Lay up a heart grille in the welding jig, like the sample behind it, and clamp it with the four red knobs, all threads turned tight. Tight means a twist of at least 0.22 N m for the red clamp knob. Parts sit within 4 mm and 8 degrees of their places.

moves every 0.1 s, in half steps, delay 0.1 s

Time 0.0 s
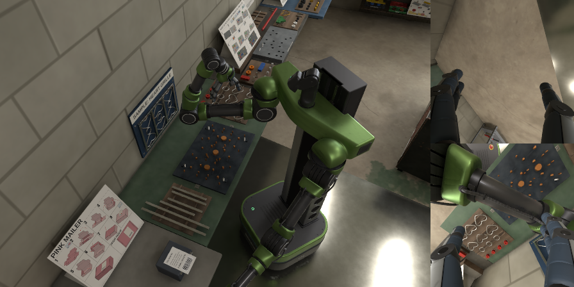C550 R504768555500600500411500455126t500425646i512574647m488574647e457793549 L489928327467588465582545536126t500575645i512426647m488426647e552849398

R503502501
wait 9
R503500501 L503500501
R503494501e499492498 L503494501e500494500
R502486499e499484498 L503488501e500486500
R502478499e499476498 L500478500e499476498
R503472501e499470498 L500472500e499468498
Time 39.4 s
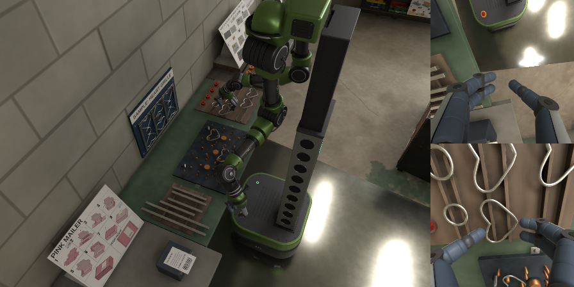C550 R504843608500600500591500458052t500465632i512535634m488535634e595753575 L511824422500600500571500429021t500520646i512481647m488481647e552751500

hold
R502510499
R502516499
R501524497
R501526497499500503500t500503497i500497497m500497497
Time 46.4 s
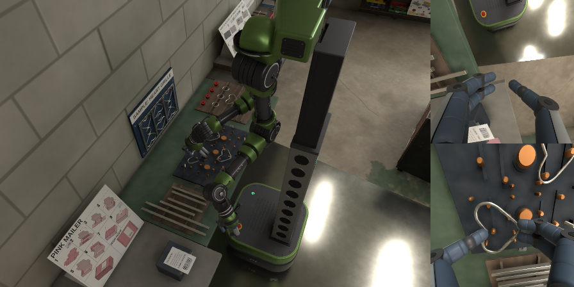C550 R464836508506600497590493457043t500470629i512530631m488530631e546749543 L501824400500600500571500429021t500520646i512481647m488481647e542751478

R501532497
R499544498
R500542500
R502532499
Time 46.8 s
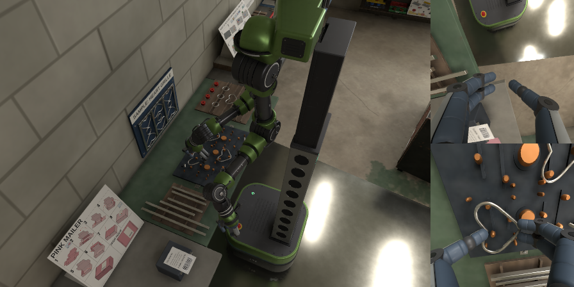C550 R463840507506600497590493457043t500470629i512530631m488530631e544748542 L501824400500600500571500429021t500520646i512481647m488481647e542751478

R500516500500498500500
R503508501
hold
hold
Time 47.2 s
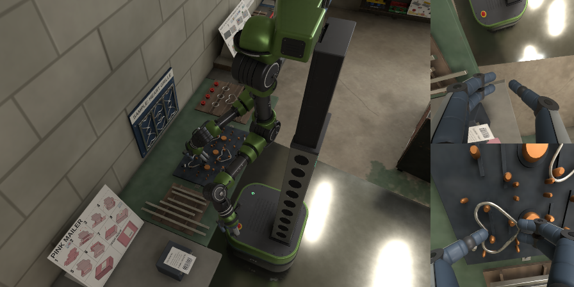C550 R463844507506600497590493458043t500470629i512530631m488530631e542747540 L501824400500600500571500429021t500520646i512481647m488481647e542751478

hold
R501504497503502501500
R501508497
R501512497504502500500
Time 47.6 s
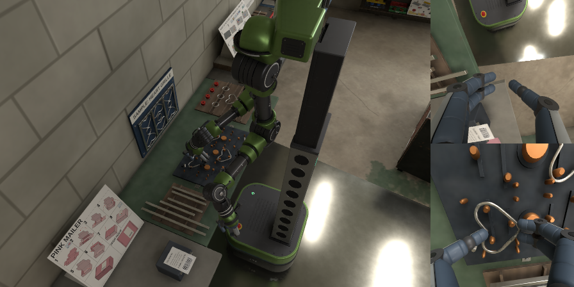C550 R464845507506600497590494457043t500470629i512530631m488530631e542747540 L501824400500600500571500429021t500520646i512481647m488481647e542751478

R502516499
R501520497
R502522499501500502500
R500518500
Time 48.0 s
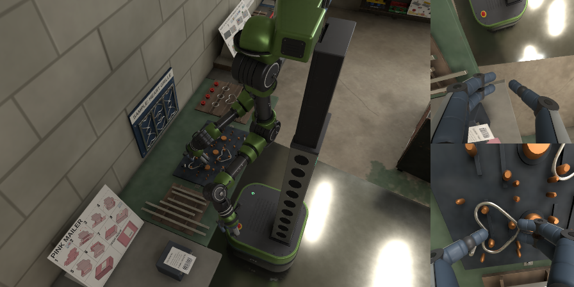C550 R464847507506600499590494457043t500470629i512530631m488530631e539746538 L501824400500600500571500429021t500520646i512481647m488481647e542751478

R500514500
hold
R501506502
hold
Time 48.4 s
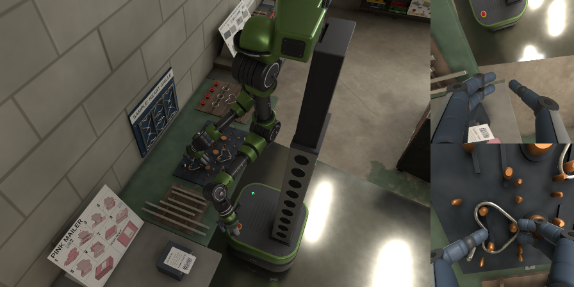C550 R464849507505600499590495457043t500470629i512530631m488530631e538745537 L501824400500600500571500429021t500520646i512481647m488481647e542751478

R501504502
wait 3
Rt500505498i500495498m500496499
R502502499t500500501i500499500m500499500
R502500499t500498500i500502500m500502500
R502498499t500497501i500503502m500503501
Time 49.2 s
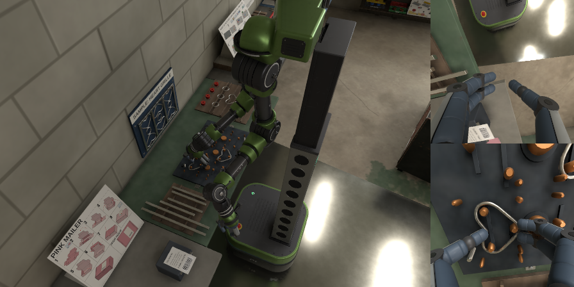C550 R464850507505600499590495457043t500470629i512530631m488530631e537745537 L501824400500600500571500429021t500520646i512481647m488481647e542751478

R503492501i500503502
R501482502t500500499i500500499m500501500
R501464502500502500500t500497503i500502502m500503503
R503450505500508500500
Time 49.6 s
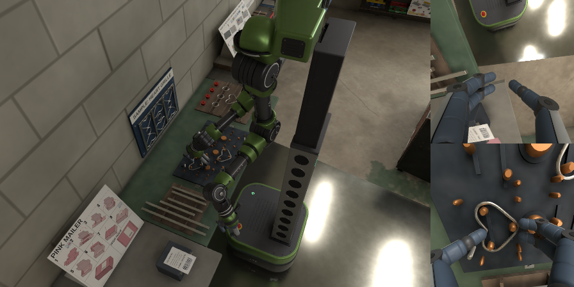C550 R464848507505600499590495457048t500467630i512533632m488532632e539746538 L501824400500600500571500429021t500520646i512481647m488481647e542751478

R512450516500522500500m500502502
R521458532500540500500
R534476550500566500500
R542490567500586500500
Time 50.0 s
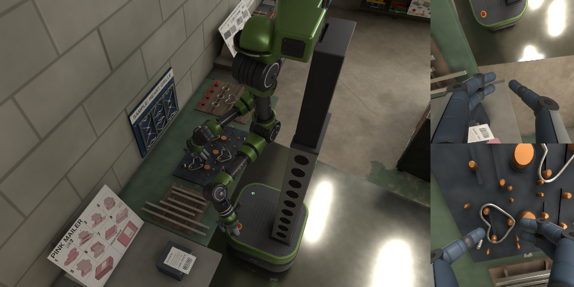C550 R465840509505600499585495447053t500464633i512535634m488535634e545749542 L501824400500600500571500429021t500520646i512481647m488481647e542751478

R549500579502602499500
R555502585502612499500
R556502589502616499500
R556502589502616499500
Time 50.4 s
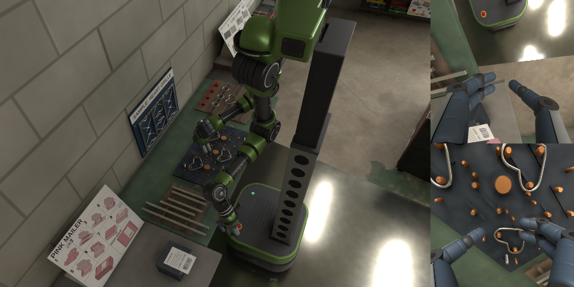C550 R473838522503600496542495409053t500464633i512535634m488535634e550751546 L501824400500600500571500429021t500520646i512481647m488481647e542751478

R556502589502616499500
R558502588502616499500
R558502588502618499500
R559502590503618497500
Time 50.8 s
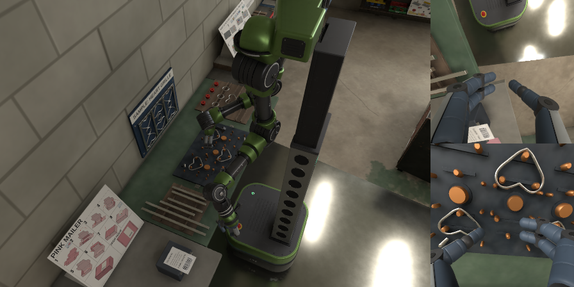C550 R483838537500600495473495404053t500464633i512535634m488535634e554752551 L501824400500600500571500429021t500520646i512481647m488481647e542751478

R558502588503616497500
R556502589502616499500
R558502588500616504500
R558502588500618509500
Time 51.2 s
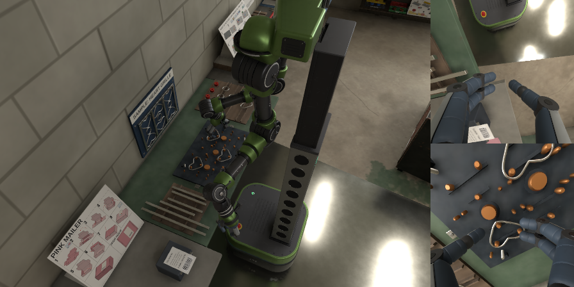C550 R493838553498600497416496445053t500464633i512535634m488535634e560753556 L501824400500600500571500429021t500520646i512481647m488481647e542751478

R558502588500616509500
R558502588499616507500
R558502588498616501500
R555502587495618494500
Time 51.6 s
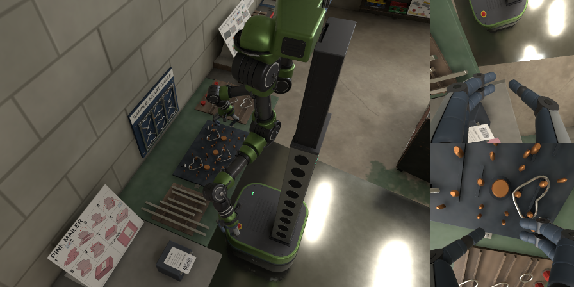C550 R503838568491600500401491513053t500464633i512535634m488535634e571754558 L501824401500600500571500429021t500520646i512481647m488481647e542751478

R555502587495616489500
R554502588495616489500
R558502588497616493500
R558502588498616496500
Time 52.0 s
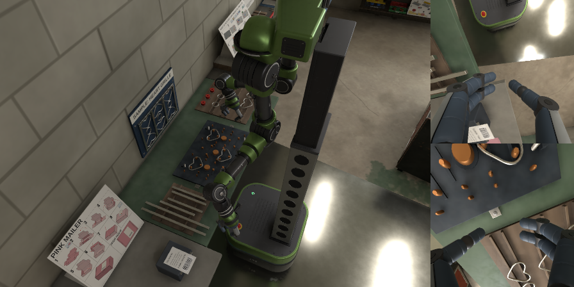C550 R512838584496600501434497575053t500464633i512535634m488535634e574754557 L501824400500600500571500429021t500520646i512481647m488481647e542751478

R558502588499616498500
R555502587499616498500
R555502587499618498500
R555502587501618497500
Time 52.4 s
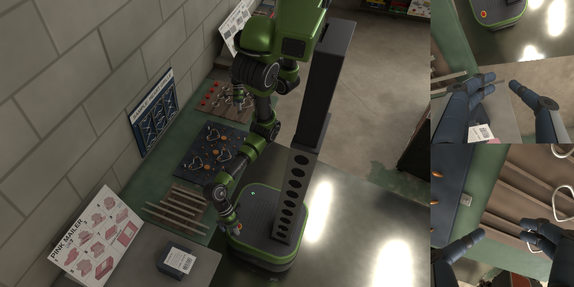C550 R522838599499600501498499600053t500464633i512535634m488535634e575754555 L501824400500600500571500429021t500520646i512481647m488481647e542751478

R558502588502616499500
R558502588502616499500
R557502586500616500500
R555502587500616500500
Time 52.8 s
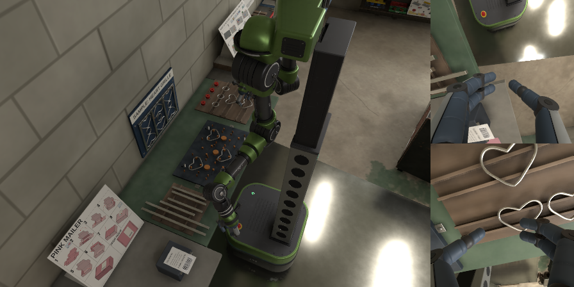C550 R532838615500600500564499577053t500464633i512535634m488535634e574754553 L501824401500600500571500429021t500520646i512481647m488481647e542751478

R555502587500616500500
R555502587502616499500
R554502583502610499500
R548504575502600499500
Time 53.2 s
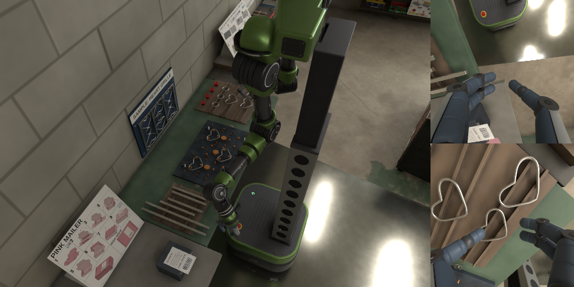C550 R542838630500600499599500516053t500464633i512535634m488535634e573754553 L501824401500600500571500429021t500520646i512481647m488481647e542751478

R539512561502580499500
R527522545504558498500
R517528527504534498500
R508528512502516499500
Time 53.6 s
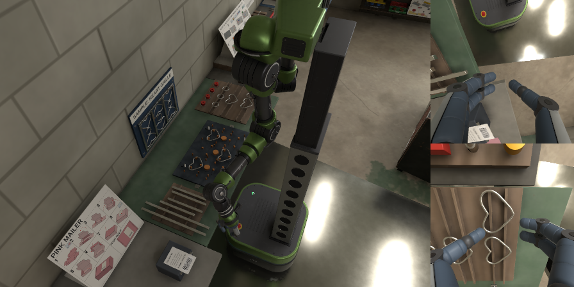C550 R549840642500600499593500464053t500464633i512535634m488535634e573754555 L501824401500600500571500429021t500520646i512481647m488481647e542751478

R503520503
hold
hold
R500502500
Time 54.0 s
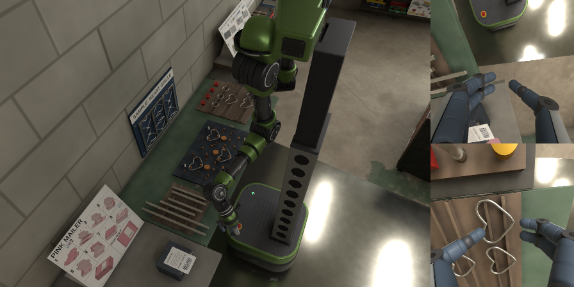C550 R550843643500600499590500457053t500464633i512535634m488535634e572754557 L501824401500600500571500429021t500520646i512481647m488481647e542751478

hold
R498502501
R495502503
R494502505
R494508505
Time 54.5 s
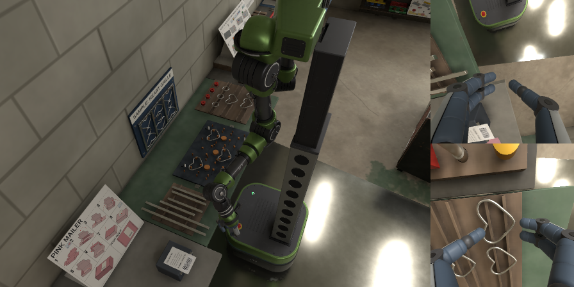C550 R550843643500600500591500458053t500464633i512535634m488535634e572754557 L501824401500600500571500429021t500520646i512481647m488481647e542751478

R494516505
R496524502
R498526501t500503497i500497497m500497497
R499524498t500503499i500497499m500498499
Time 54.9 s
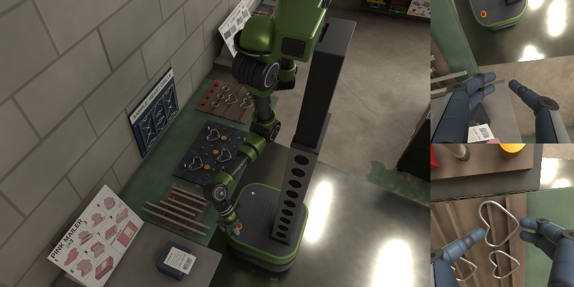C550 R549846644500600500591500458053t500464633i512535634m488534634e572754559 L501824401500600500571500429021t500520646i512481647m488481647e542751478

R500522500t500502497i500497497m500498497
R500516500t500503499i500498499m500498499
R500510500t500499500i500501500m500501500
Rt500503499i500498500m500498500
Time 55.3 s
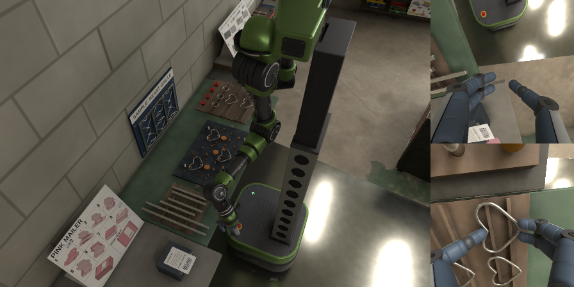C550 R549849644500600500591500458047t500468630i512531631m488532631e572754561 L501824401500600500571500429021t500520646i512481647m488481647e542751478

hold
Rm500497499
Rt500503498i500497498m500497498
Rt500503499
hold
Rt500503499m500497499
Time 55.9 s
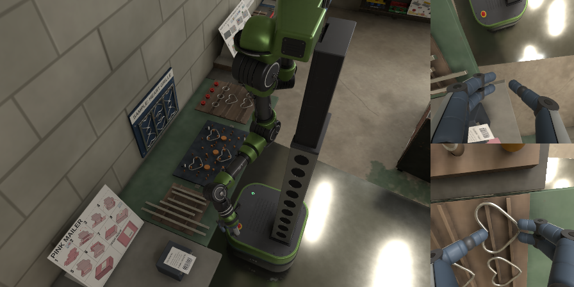C550 R549849644500600500591500458044t500470629i512531631m488531631e572754561 L501824401500600500571500429021t500520646i512481647m488481647e542751478

Rt500504499i500496499m500496499
Rt500505499m500495499
hold
Rt500506498i500495498
Rt500507498i500494499m500494499
hold
R500502500t500508497i500493498m500493498
R500496500
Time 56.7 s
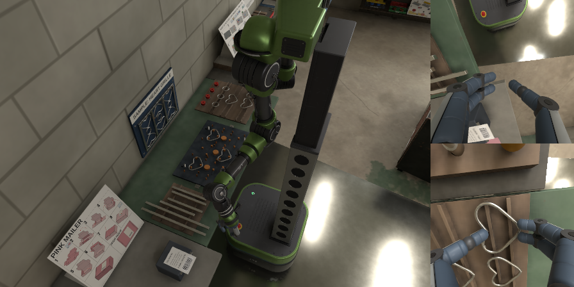C550 R549849644500600500591500458043t500470629i512530631m488531631e572754561 L501824401500600500571500429021t500520646i512481647m488481647e542751478

R502488499t500509496i500492497m500492497
R499474494502494499500
R496460486502486499500
R488456468500472500500
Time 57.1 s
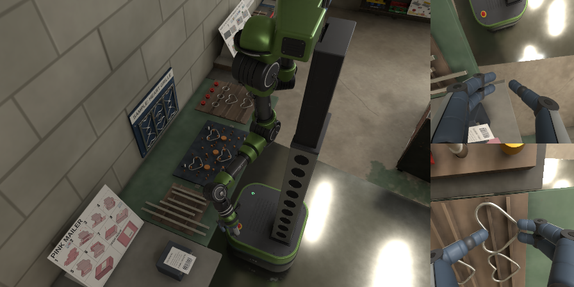C550 R549846644500600500591500459043t500470629i512530631m488530631e572754559 L501824401500600500571500429021t500520646i512481647m488481647e542751478

R480464447500454500500
R473478427499434498500
R466492408499416498500
R461500397499406498500
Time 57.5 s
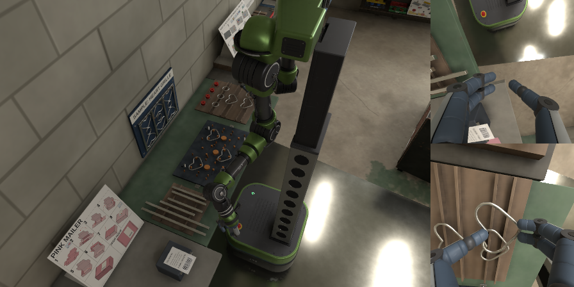C550 R545840634501600501599499488043t500470629i512530631m488530631e573754553 L501824401500600500571500429021t500520646i512481647m488481647e542751478

R459502391499400498500
R460502389499398498500
R460502389499398498500
R459502387499398498500
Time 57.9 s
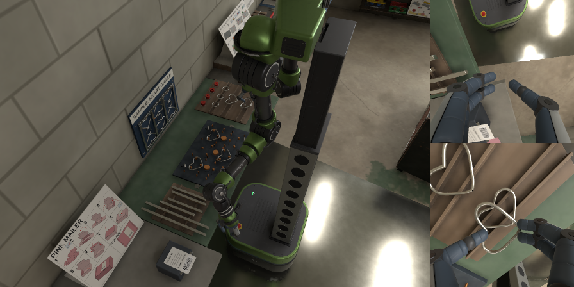C550 R538840615502600502588497547043t500470629i512530631m488530631e576753546 L501824401500600500571500429021t500520646i512481647m488481647e542751478

R457502388499398498500
R457502388499398498500
R460504389500398500500
R460504389500398500500
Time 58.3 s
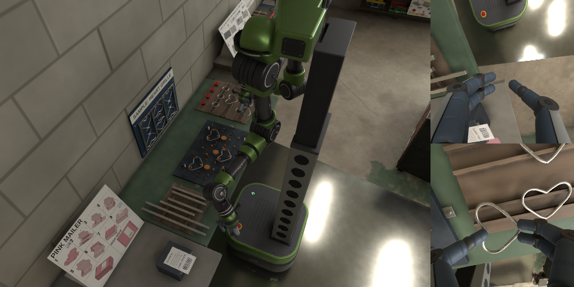C550 R530840596502600504545496589043t500470629i512530631m488530631e582753543 L501824400500600500571500429021t500520646i512481647m488481647e542751478

R460502389500398500500
R458502389502398499500
R460502389502400499500
R458504389501400502500
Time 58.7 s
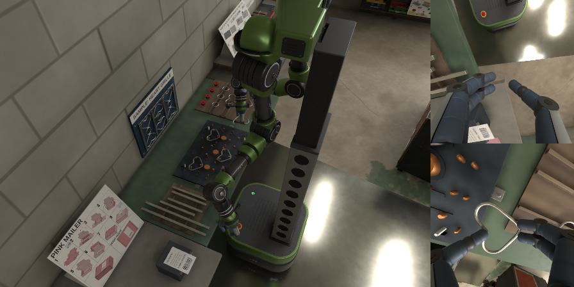C550 R523840576500600506485494599043t500470629i512530631m488530631e588752547 L501824400500600500571500429021t500520646i512481647m488481647e542751478

R457502388499398503500
R457502392499402503500
R462502399500408500500
R467508414500422500500
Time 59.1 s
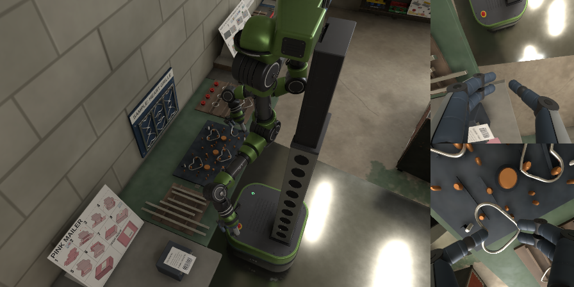C550 R516840557495600505432493573043t500470629i512530631m488530631e587753555 L501824400500600500571500429021t500520646i512481647m488481647e542751478

R475514432500438500500
R484520455498460501500
R491524476498478501500
R496522491
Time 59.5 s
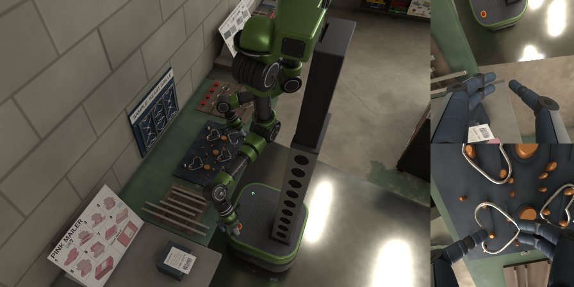C550 R512842546494600504411493544043t500470629i512530631m488530631e580754559 L501824400500600500571500429021t500520646i512481647m488481647e542751478

hold
hold
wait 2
R502506499499498498500
R502508499497496497500
